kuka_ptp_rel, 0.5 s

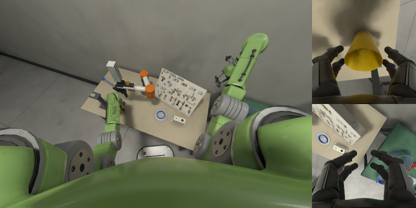R joints 34 6 84 24 63 -151 114, 482 -463 1127, 0 0 -100, 9 -100 0, 32, tips 18 -24 147, 18 24 146, -18 24 146, -18 -24 146. L joints 8 -7 39 49 146 80 108, 529 305 808, 22 22 -95, -71 71 0, 98, tips 18 57 146, 18 -57 146, -18 -57 147, -18 57 147. Torso joints 833. Base. Camera 97 -6 1660, 45 -4 -89, -9 -100 0

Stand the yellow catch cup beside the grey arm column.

R: PTP_REL {A1 -0.02, A2 0.05, A3 -0.05, A4 -0.01, A5 -0.02, A6 0.01, A7 0.00}
R: GRIP(32.5)
L: PTP_REL {A1 -0.03, A2 -0.04, A3 0.04, A4 0.03, A5 -0.03, A6 0.07, A7 -0.01}
L: GRIP(84.9)
L: SET_thumb({thumb_x 0.0, thumb_y -7.8, thumb_z 0.2})
L: SET_index({index_x 0.0, index_y 6.3, index_z 0.0})
L: SET_middle({middle_x 0.0, middle_y 5.4, middle_z 0.3})
L: SET_ring({ring_x 0.0, ring_y -5.2, ring_z 0.0})
